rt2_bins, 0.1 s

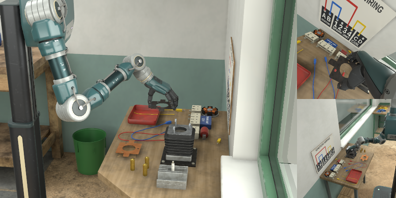R 468 44 145, 3 13 -99, 100 -3 3, 83, tips 15 -1 124, 21 98 125, 4 96 126, -12 97 121, -28 93 108. Base. Camera 475 -1678 829, -3 93 -36, 100 4 0

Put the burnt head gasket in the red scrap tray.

0 120 148 121 129 128 131 73 128 128 128 128 128 128 128 128 128 128 128 128 128 128 128 128 128 128
